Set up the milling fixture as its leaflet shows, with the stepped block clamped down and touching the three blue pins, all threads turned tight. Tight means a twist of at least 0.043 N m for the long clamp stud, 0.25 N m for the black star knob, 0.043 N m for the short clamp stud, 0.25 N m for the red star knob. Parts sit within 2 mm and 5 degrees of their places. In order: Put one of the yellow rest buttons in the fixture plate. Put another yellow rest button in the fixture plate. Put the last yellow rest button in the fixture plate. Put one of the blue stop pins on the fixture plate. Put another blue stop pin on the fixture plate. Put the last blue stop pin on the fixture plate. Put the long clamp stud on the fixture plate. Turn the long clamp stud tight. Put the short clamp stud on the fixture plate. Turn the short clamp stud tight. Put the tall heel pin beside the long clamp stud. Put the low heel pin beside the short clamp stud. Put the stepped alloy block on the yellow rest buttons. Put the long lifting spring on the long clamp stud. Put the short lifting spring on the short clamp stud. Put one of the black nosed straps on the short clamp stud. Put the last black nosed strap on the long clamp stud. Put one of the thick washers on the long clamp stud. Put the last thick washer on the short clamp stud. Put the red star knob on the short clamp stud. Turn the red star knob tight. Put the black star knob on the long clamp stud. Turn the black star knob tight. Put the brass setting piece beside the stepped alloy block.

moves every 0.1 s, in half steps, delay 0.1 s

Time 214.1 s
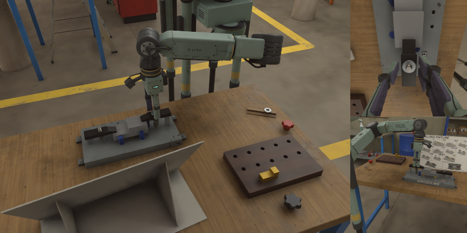C540 R478655441501600500470500595040e566607453

R534466507500504500500
R571484517500510500500
R597504522500514500508
R610516526500516500500
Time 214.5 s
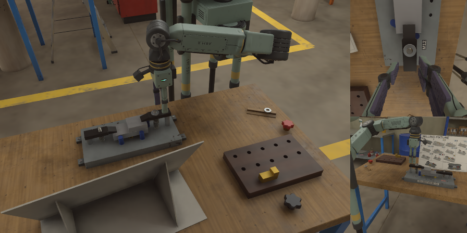C540 R488650443500600500474500597040e573605455

R608520526500516500500
R611522527502516499500
R611522527502516499500
R613524527502516499500
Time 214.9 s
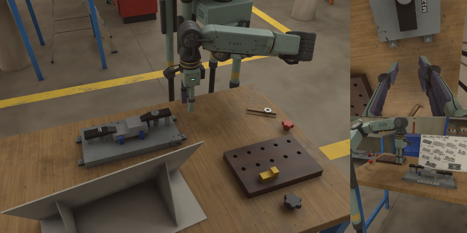C540 R510654449500600499485501599040e595610463

R612524525502516499500e595532567
R613524527502516499500e594522583
R613524527501516497500e590508600
R611524527501516497500e586510609
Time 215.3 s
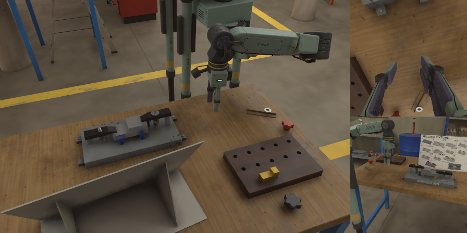C540 R533659454499600499496501600048e616617477

R611522527502516499500e574510618
R613522528502516499500e568518623
R611522527502516499500e553514625
R610522526501516497500e544510629
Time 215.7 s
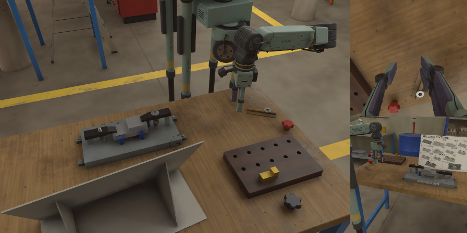C540 R556664460499600500508501600048e632620501

R607522525501514497500e530500631
R605522523501514497500e522514617
R590518521500512500500e511516598
R563512514500510500500e503502571
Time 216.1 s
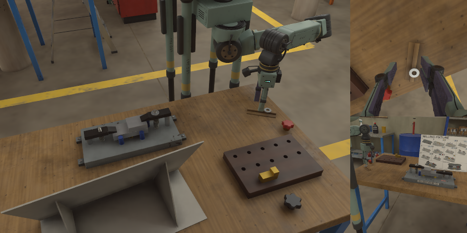C540 R578668465500600500518500598048e639623527

R536508508e495484544
hold
hold
hold
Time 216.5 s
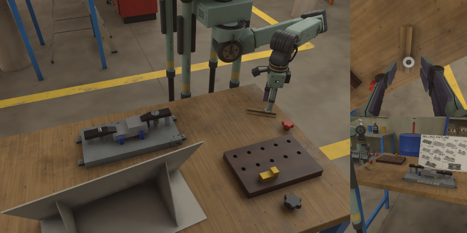C540 R584670467500600500521500598048e639622538

hold
R500512500
R500526500
R500532500
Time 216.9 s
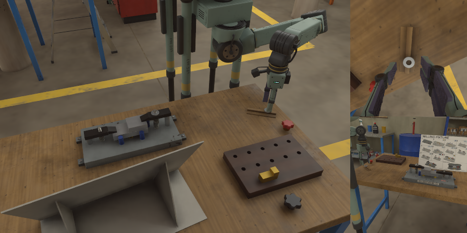C540 R584671467500600500521500598048e639623538

R500526500
R500514500
hold
R500500500
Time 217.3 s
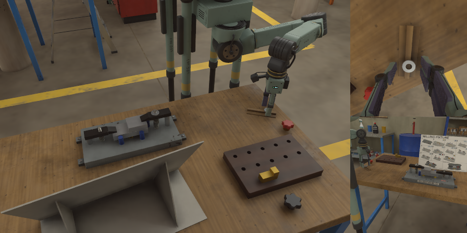C540 R584676467500600500521500598048e639625538

R500500500500500500467
hold
hold
hold
hold
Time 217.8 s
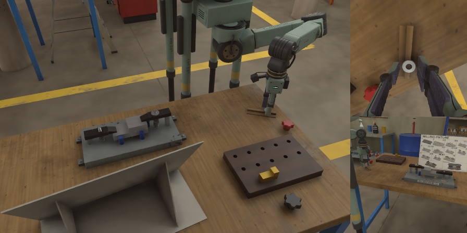C540 R584676467500600500521500598032e639625538

hold
hold
hold
hold
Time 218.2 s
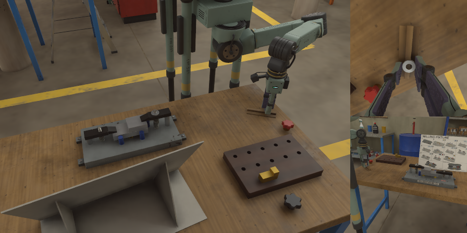C540 R584676467500600500521500598025e639625538

hold
R496478500
R485458496
R453452488500496500500
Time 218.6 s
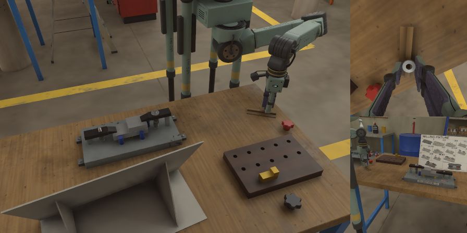C540 R584673467500600500521500598025e639624538

R419462479500492500500
R398470473500490500500
R391474472500490500500
R388476471501488502500e461466382
